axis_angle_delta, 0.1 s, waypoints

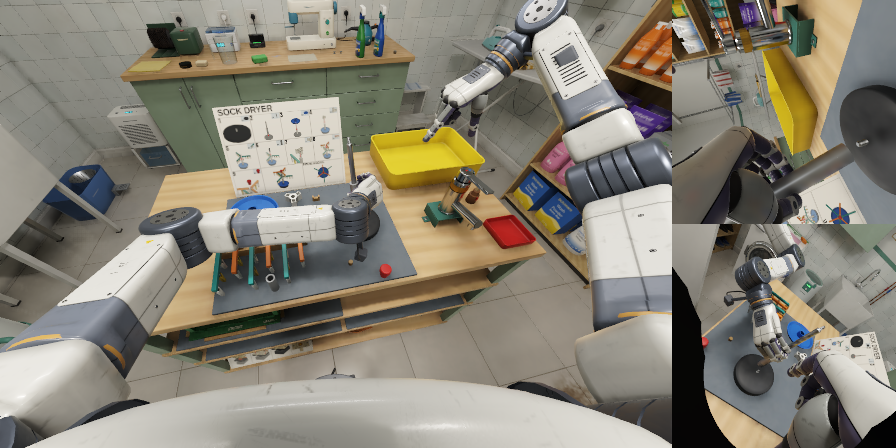R 616 -292 313, 0 0 -100, -16 99 0, 72, tips 15 -12 123, 15 106 124, 6 44 74, -10 40 67, -21 39 60. L 591 -76 155, 81 33 -49, -38 93 0, 19, tips 17 -30 124, 21 -65 125, 4 -64 125, -13 -63 121, -28 -60 109. Camera 126 -3 596, 63 -2 -78, -4 -100 0

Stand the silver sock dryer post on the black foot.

right position: -0.1 0.0 0.1; rotation: -0.39 -0.80 -0.46 0.5; gripper: 7.2; thumb: 0.0 0.0 0.0; index: 0.0 0.0 0.0; middle: 0.0 0.0 0.0; ring: 0.0 0.0 0.0; little: 0.0 0.0 0.0
left position: -0.4 -1.9 -1.3; rotation: 0.38 -0.91 0.18 14.3; gripper: 0.5; thumb: -0.1 -2.0 -0.7; index: 0.0 1.2 -0.4; middle: 0.0 0.7 -0.3; ring: 0.0 0.2 0.0
